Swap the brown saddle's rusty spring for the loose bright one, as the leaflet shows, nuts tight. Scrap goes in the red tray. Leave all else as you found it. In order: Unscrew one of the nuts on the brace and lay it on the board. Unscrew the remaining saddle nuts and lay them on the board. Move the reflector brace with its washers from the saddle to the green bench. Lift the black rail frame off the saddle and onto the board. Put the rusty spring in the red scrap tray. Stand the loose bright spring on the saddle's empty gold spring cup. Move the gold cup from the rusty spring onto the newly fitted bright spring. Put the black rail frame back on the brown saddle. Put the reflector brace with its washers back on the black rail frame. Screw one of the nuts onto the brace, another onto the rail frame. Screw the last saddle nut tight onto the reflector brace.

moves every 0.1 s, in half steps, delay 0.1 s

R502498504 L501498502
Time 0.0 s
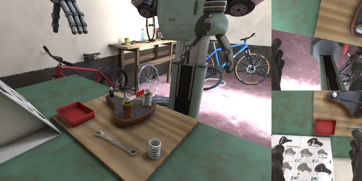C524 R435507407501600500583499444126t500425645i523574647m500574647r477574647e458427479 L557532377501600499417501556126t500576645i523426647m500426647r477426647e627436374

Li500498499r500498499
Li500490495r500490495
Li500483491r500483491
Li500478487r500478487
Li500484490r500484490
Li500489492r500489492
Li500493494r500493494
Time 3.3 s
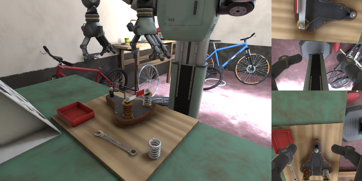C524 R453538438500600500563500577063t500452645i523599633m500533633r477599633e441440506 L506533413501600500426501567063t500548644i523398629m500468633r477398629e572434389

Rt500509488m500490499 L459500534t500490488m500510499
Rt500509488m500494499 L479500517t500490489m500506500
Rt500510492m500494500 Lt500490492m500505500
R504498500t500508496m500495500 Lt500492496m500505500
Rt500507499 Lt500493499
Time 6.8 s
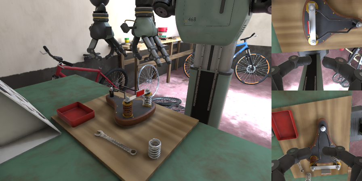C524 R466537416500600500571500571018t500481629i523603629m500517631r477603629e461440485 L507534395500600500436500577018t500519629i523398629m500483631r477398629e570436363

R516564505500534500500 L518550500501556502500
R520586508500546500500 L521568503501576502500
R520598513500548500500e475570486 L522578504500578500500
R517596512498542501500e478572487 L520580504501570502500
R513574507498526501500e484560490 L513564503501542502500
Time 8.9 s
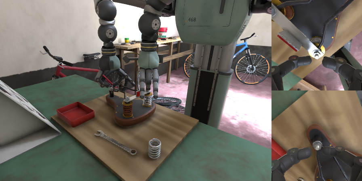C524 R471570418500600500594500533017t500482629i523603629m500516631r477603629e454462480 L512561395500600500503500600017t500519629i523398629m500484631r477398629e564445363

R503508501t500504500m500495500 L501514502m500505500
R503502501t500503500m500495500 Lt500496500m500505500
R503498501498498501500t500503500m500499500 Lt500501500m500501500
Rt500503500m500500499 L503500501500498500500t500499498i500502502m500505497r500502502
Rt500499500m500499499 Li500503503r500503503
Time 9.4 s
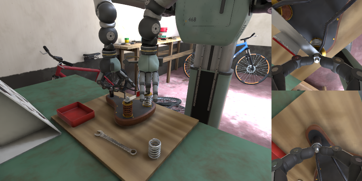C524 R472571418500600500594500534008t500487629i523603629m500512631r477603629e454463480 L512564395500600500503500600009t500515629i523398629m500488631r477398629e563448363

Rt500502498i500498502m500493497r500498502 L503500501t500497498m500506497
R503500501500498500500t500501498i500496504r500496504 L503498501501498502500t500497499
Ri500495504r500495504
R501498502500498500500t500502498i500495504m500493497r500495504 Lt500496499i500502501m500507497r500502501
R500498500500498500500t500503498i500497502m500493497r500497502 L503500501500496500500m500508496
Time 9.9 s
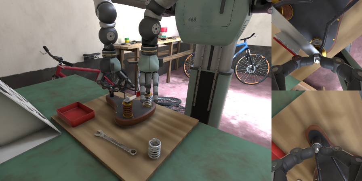C524 R472572418500600500594500535008t500487629i523599633m500512631r477599632e454463480 L512564395500600500501500600009t500514628i523401632m500488631r477401632e564448362

R500498500500492500500t500504498i500496503m500492496r500496503 L503500501500482500500
R500498500500484500500i500496503m500491496r500496503 L503500501500464500500t500495498i500505504m500510495r500505504
R500498500500468500500t500505497i500495503m500490495r500495503 L503500501499434498500
R500500500501454502500i500496503r500496503 L503500501499408498500t500494497i500505504m500512494r500505504
R500500500501446502500i500497502m500489494r500497502e497512499 L503500501500394500500
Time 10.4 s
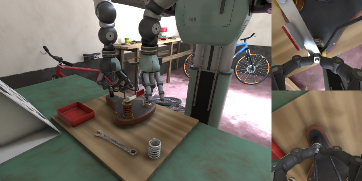C524 R472572418500600500586500551007t500487629i523593637m500512631r477593637e454463480 L512564395500600500465500594009t500514628i523406636m500488631r477406636e564450361

R502498499500444500500t500506496i500497502m500488493r500497502 L503500501500390500500i500502502m500513492r500503502
R502498499500444500500i500497502m500487493r500497502 L501500502499390498500t500493496i500503502m500514492r500503502
R502500499500446500500t500507496i500497502r500497502 L501500502499392498500e501528488
R503500501500446500500i500497502m500486492r500497502 L500500500500392500500t500492496i500501500m500516491r500503502
R503500501501446502500 L500500500500394500500i500501501m500516490r500503502
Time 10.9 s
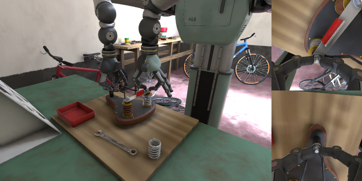C524 R472572418500600500550500587007t500487629i523589639m500512630r477589639e454464480 L512564396500600500402500520008t500514628i523410639m500488631r477410639e565459356

R503500501501450502500t500508495i500497502m500485491r500497502 L500500500500402500500t500491495i500503501m500517489
R503500501500458500500t500507496i500498501m500488493r500498501 L500500500500418500500t500493496m500514492e498504501
R503500501500474500500t500502499i500500499m500496498r500500499 L500500500500448500500t500498499i500501500m500505498r500499500e498488505
R503500501500490500500t500499500i500502499m500500501r500502499 L500500500500476500500t500501500i500497498m500500501r500498499
Rm500501500 Lm500499500r500499499
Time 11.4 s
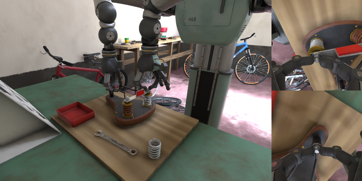C524 R471571418500600499516501599007t500487629i523586641m500512630r477586641e454463480 L512564396500600500413499451008t500514628i523413640m500488631r477411640e565462354

Rt500499500 Lt500502500i500498499
R502500499500500500500t500498500m500502500 Lt500502500m500498500
Rt500496500m500504500 Lt500504500m500497500
R503498501t500493500i500504497m500508500r500504497 Lt500506500i500496498m500492500r500495497
Ri500509494r500509494 Li500492494m500492499r500491494
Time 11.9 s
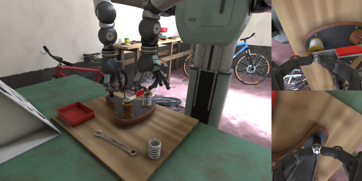C524 R471572418500600499515500599012t500484629i523589640m500514630r477589640e454463480 L512564396500600500413500450014t500517628i523410639m500485631r477411639e565462354

Ri500511492m500505500r500511492 Li500491493m500495499r500490492
Ri500509493m500501500r500509493 L504498500500502500500i500495496m500499500r500492494
R503498501500516500500i500505495r500505495e502494495 L504498500500534500500i500492493m500501500
R502498499500540500500t500502500i500504496r500504496 L504498500500578500500t500498500i500493494m500501500r500495495
R502496499500552500500t500504500m500496500 L504498500500604500500t500496501m500503500
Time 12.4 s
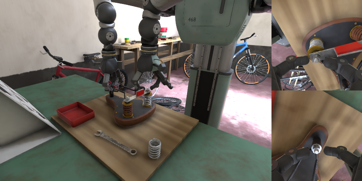C524 R471572418500600500524500597023t500479628i523598633m500520630r477598633e454463480 L512564396500600500406500466024t500521628i523401632m500480631r477402633e565461355

R502496499500556500500t500502500m500498499 L504498500501612502500m500505500e496466518
R503498501500554500500t500500501m500500501 L503498501501610502500t500500501m500502500
R503500501500556500500t500502500m500498500 L503498501501612502500t500499499i500501500m500503498r500496497
R503498501500554500500t500500499m500497499 L504500500501610502500t500499500i500500499m500502500
R502498499500554500500t500499500m500499500 L504498500501612502500t500500499m500502499
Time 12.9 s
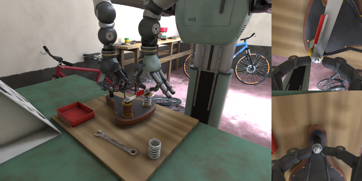C524 R471572418500600500569500572018t500482629i523598633m500517631r477598633e454464480 L512564396500600500423500564017t500518629i523399631m500483630r477401632e564453359

R502498499500556500500t500502500m500497500 L504498500499612503500t500501500m500499501r500498498
R503498501500558500500t500504501m500496501e501504497 L504498498499612503500t500498500m500502501e495466530
R503498501500542500500 L503498501500580500500t500496500m500504501r500499499
Rt500504500m500495500 L503498501500536500500t500495500
Rt500504500m500501500 Lt500495500m500505500
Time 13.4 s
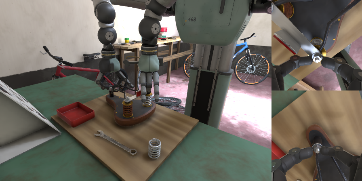C524 R471572418501600500594499535011t500485629i523598633m500513631r477598633e454466481 L512564396500600500501500600012t500516629i523402633m500486631r477398629e563444365

Rt500504500 Lm500500499
Rt500504500 Lt500501500m500502499
Rt500504500 Lt500499498i500497498m500506497r500503502
Rt500499499m500499499 Li500499499r500505505
R503498501501496502500t500502498i500504497m500493497r500504497 Lt500497498i500501500r500506505
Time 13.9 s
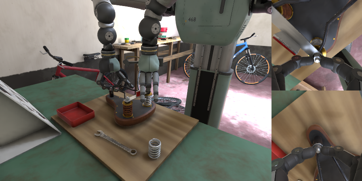C524 R471572418500600500594500535008t500489629i523598633m500515631r477598633e454466481 L512564395500600500502500600009t500515629i523401632m500488630r477399630e563444366

R505498502501490502500i500502498r500502498 L503500501500502500500i500501501r500505504
R503498501500478500500i500501499m500494498r500501499 Li500503502
R503500501500460500500m500495498 Li500503502
R503500501500450500500t500503498i500496503r500496503 Li500502501
R503500501500446500500t500504498m500493497r500495504 Li500501501
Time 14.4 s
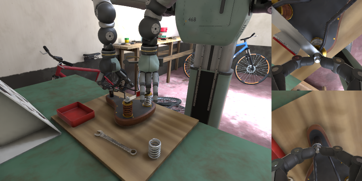C524 R471572418500600500584500555007t500488629i523599632m500513630r477599632e454466481 L512564395500600500503500600009t500515628i523405635m500489630r477405635e563444366

R503500501500446500500t500505497i500495504r500495504e502490495 L503498501500492500500
R503500501500446500500i500495503m500492496r500495503 L503498501500474500500
R503500501501444502500 L501500502500448500500
R503500501501446502500t500506496i500496503m500490495r500497502 L501500502500420500500t500496498i500502501m500507497r500501501
R501500502500448500500t500507496i500497502m500489495r500497502 L501498502500400500500t500495498r500502502
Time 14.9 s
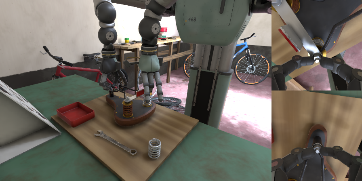C524 R471572418500600500546500589007t500488629i523592637m500513630r477592637e454464480 L512564395500600500475500597008t500515628i523405635m500488630r477405635e563446364

R501500502500454500500 L501498502500392500500i500502501m500509496r500503502
R502500504500464500500t500504498i500499501m500493497r500499501 L500498500500392500500t500494497i500502502
R502500504500480500500t500501500i500502499m500499500r500501499 L500500500500392500500i500503502m500511495r500501500e501530484
Rt500499500m500501500 L500500500499392498500t500493496m500512494r500502501
Ri500501499 L500500500501394497500i500502501m500513493r500503502
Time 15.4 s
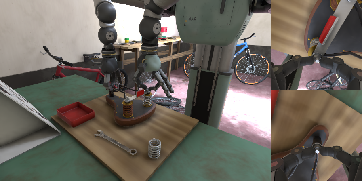C524 R471571418500600500515500599007t500488629i523591638m500513631r477590638e454463480 L512564396500600500405500531008t500514629i523408638m500488631r477408637e564454358

Rt500498500m500502500r500501499 L502500499500396500500t500492496i500502501
R503500501m500503500 L502500499500408500500t500492495i500503502m500514492r500503502
Rt500495500m500505500 L502500499500430500500t500495498i500501501m500508496r500501500
Rt500491500i500506496m500506500r500506496 L502500499500460500500t500499500i500499500m500501500r500499499
Rt500491500i500508494m500504500r500508494 L502500499500484500500t500501500i500498499m500499500
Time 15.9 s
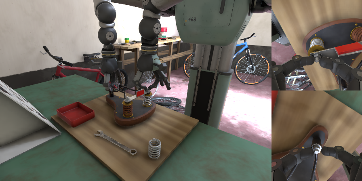C524 R471572419500600500516500599014t500485629i523592637m500516630r477591637e454463480 L512564396500600500412500453008t500514629i523411639m500488631r477412639e565462354

Rt500495500i500509493r500509494 Li500499499r500498499
Ri500506495 Lt500502500m500499500
Rr500504497 Lt500502500m500499500
Rt500501500i500502498 Lt500505500m500495500
Lt500506500i500494496m500492500r500494496
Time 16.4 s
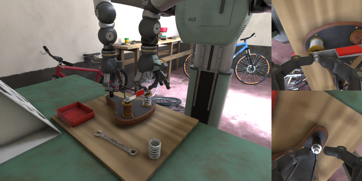C524 R471572418500600500516500599024t500478629i523601630m500519631r477602630e454463480 L512564396500600500414500450011t500515629i523410638m500486631r477409638e565462354

Ri500501499r500502498 Li500491494r500491494
Rr500502498 Li500490493m500496500r500491493
R503498501500502500500 L503498501500508500500i500493494m500499500r500493495
R502498499500522500500 L503498501500546500500r500497497
R502498499500544500500t500501500m500498500e501500493 L504498498500588500500t500497500i500497498m500502499r500496496e496470513
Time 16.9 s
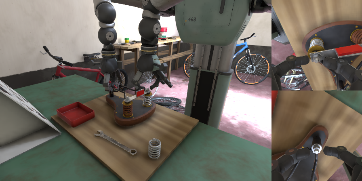C524 R471572418500600500518500598023t500479629i523602629m500519631r477601631e454463480 L512564396500600500410500456024t500521628i523400632m500480631r477401633e565462354

R502498499500554500500t500502500r500502498 L504498498501608502500t500496501m500505500
R502498499500556500500t500502499i500499501m500497498r500501499 L504498500501614502500t500498499i500497497m500504498r500497497
R503498501500554500500t500501500i500501500m500499500r500502498 L504500503501612502500t500500501i500498498m500501500r500496496
R503496501501554502500 L503500501499612503500t500498500m500502500r500496496
R503498501501554502500t500501499i500499501m500497499r500502498 L504498500499610503500t500499499i500500501m500503499r500496497
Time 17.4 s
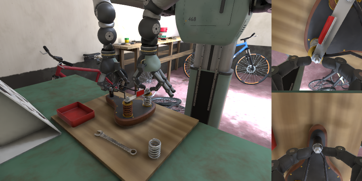C524 R471572418500600500563500578019t500481629i523603629m500517630r477600632e454464480 L512564396500600500414500552018t500518629i523398630m500483630r477402633e564454358

R504498498498556501500t500501500i500499501m500499500r500503497 L504498500501612502500t500499500i500499500m500501500r500496496e496464527
R503498501498554501500t500504500m500496500 L504498498500612500500t500497500m500503500
R503498501500550500500t500504501m500496501r500503497e499504498 L503498501500604500500t500496501m500504501
R503498501500534500500t500504501 L503498501501568502500t500496500
R503498501500516500500t500504500m500498500 L504500498501528502500t500496500m500505500
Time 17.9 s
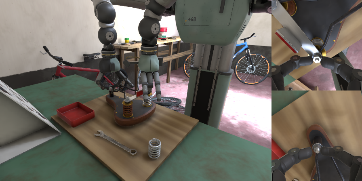C524 R471572418500600500592500538013t500484629i523602630m500514630r477599632e454466481 L512564396500600499497501600011t500515629i523398629m500487631r477398629e563445365

R502500499500506500500t500504500m500501500 Lt500501500m500501500
Rt500504500 L503500501500498500500t500498498i500502502m500504497r500501502
R502498499500492500500t500504500 L503500501500482500500i500506505m500504497r500503503
R503498501500480500500t500504499 L503498501500460500500t500496498m500505497r500505504
R503498501500464500500t500504499 L503498501500430500500t500497499i500506505m500505498r500506505
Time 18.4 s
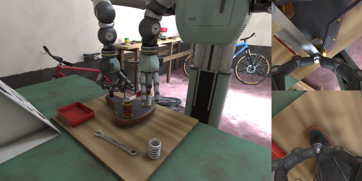C524 R471572418500600500592500538009t500488629i523602630m500515630r477599632e454466481 L512564395500600500494500600009t500514629i523400632m500488630r477399631e563444365

R503498501500452500500t500500499m500498499e502494495 L503498501500406500500i500506504r500506505
R504500500501446502500t500502498i500498501m500494498r500502498 L502500499499394498500i500506504m500506498r500506504
R504500500501446502500i500497503r500500499 L502500499499392498500t500496498i500505504m500507497r500507505
R503498501500448500500i500496503m500495498r500499501 L502500499500394500500i500506504r500506504
R503498501500446500500i500494505r500499501e503490496 L502500499500392500500t500495497i500507504m500508496r500507504
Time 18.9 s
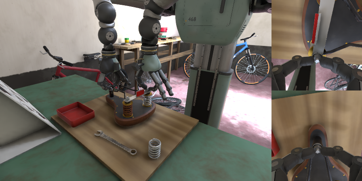C524 R471572418500600500566500575008t500488629i523600631m500514630r477597634e454465480 L512564396500600500418500557008t500514629i523408637m500489630r477408637e564452359

R503500501500446500500t500504497i500494505m500494497r500499500 L502500499500392500500t500494497i500504502m500509495r500507504e502530486
R503500501502448499500t500505497i500494505r500498501 L502500499499394498500i500505503m500510495r500507504
R503500501502452499500i500494504m500493497r500497502 L502500499501402497500i500506503r500506503
R501500502501458502500t500504498i500497502m500494498r500497502 L502500499500416500500t500495497i500505503m500508496r500504502
R501500502501474502500t500501499i500501499m500498499r500500501 L501500497500448500500t500498499i500500499m500503499r500499499
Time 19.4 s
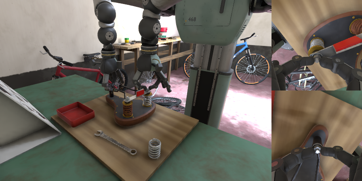C524 R471572418500600500523500597008t500488629i523592638m500514630r477594636e454463479 L512564396500600500406500466008t500514629i523417643m500489630r477418643e565460355

R501500502500494500500t500499500i500504497m500501500r500502499 L501500497500486500500t500501500i500496498m500499500r500496498
R501500502500520500500i500504497 L502500499500538500500
R501498502498544501500m500501500 L502500499498586501500m500501500
R503498501498554501500 L502498499501608502500m500501500e496468515
R504498500500554500500t500498500m500502500 L504498500501610502500t500503500m500499500
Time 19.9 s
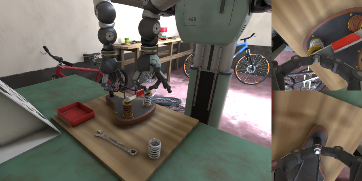C524 R471572418500600500536500593009t500487629i523595635m500514630r477596635e454463480 L512564396500600500400500491010t500515629i523414641m500487630r477415641e565460355

R504498500500554500500m500501500 L504500500501612502500m500498500
R502498499500554500500t500498500 L503500501501612502500
R502498499500554500500t500497500i500502499r500502498e499502498 L503498501501610502500e496466522
R503498501498554501500t500502500i500507494m500499501r500507494 L503498501501610502500t500498500i500484488m500502500r500483488
R503498501498554501500t500505500m500500501 L504498500501610502500t500494500m500505500
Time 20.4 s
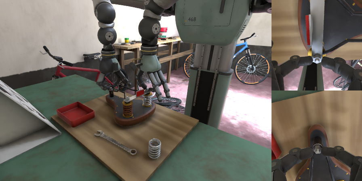C524 R471572418500600500577500563013t500485629i523597634m500515630r477596635e454465480 L512564395500600500442500581014t500517629i523414641m500485631r477414641e564451360

R503498501500552500500t500505500 L504498500501604502500
R502498499500534500500t500504500 L503498501500568500500t500500501m500502500
R504498498500516500500t500499500m500499500 L504500498500530500500t500499499i500499499m500504497r500499499
R504498500500506500500t500501499i500499501m500495498 Lt500498498i500503502m500506496r500504503
Rt500501498i500495504m500494497r500497502 L503500501500498500500t500497498i500504503r500506505
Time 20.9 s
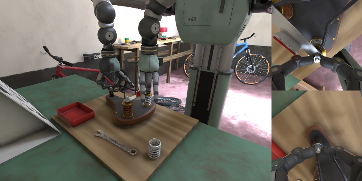C524 R471572418500600500594500535009t500488629i523602629m500515631r477602630e454466481 L512564395500600500502500600010t500515629i523399630m500488631r477398630e563445365

R503498501500492500500t500502498i500494505r500496504 L503500501500482500500i500504503r500506505
R502500499500480500500t500503498i500494505r500495504 L503500501500460500500m500505498r500506504
R502500499501464502500i500494504m500495498r500497502e501492493 L503500501500430500500i500502502r500506504
R502498499501452502500t500504498i500493505m500494498r500497502 L503500501500406500500i500502502
R503498501500448500500i500493504m500493497r500494504 L503500501500394500500
